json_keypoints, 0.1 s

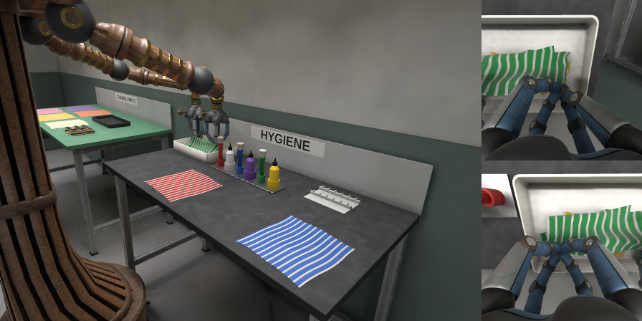R 805 -27 87, 0 0 -100, 71 70 0, 1, tips 0 -15 173, 13 -4 172, -1 6 171, -11 -1 172. L 803 162 87, 0 0 -100, -71 71 0, 0, tips 0 3 181, 15 0 172, 4 -11 174, -9 -7 183. Base. Camera -206 -1243 529, 66 67 -33, 72 -70 2
{"right": {"points": [804.5, -27.3, 206.6, 797.2, -34.5, 86.6, 812.2, -19.6, 86.6], "thumb": [0.0, -14.9, 173.2], "index": [12.9, -4.2, 172.1], "middle": [-0.6, 5.8, 171.1], "ring": [-11.3, -1.4, 171.9]}, "left": {"points": [802.9, 161.2, 207.3, 795.9, 168.6, 87.3, 810.0, 154.5, 87.3], "thumb": [0.0, 3.2, 180.7], "index": [15.0, -0.2, 172.2], "middle": [3.7, -11.0, 174.2], "ring": [-9.0, -6.5, 183.0]}, "base": [0.0, 0.0, 0.000]}

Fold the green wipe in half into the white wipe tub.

{"right": {"points": [801.6, -26.0, 218.5, 794.6, -32.8, 98.5, 808.8, -18.7, 98.5], "thumb": [0.0, 2.6, 161.2], "index": [-13.2, -0.3, 152.8], "middle": [0.2, -20.1, 150.6], "ring": [15.7, -0.4, 151.5]}, "left": {"points": [799.8, 162.3, 220.1, 792.8, 169.8, 100.1, 806.9, 155.6, 100.1], "thumb": [0.0, -15.3, 169.8], "index": [8.1, -0.3, 168.2], "middle": [-0.1, 0.4, 166.8], "ring": [21.9, 0.2, 164.5]}}
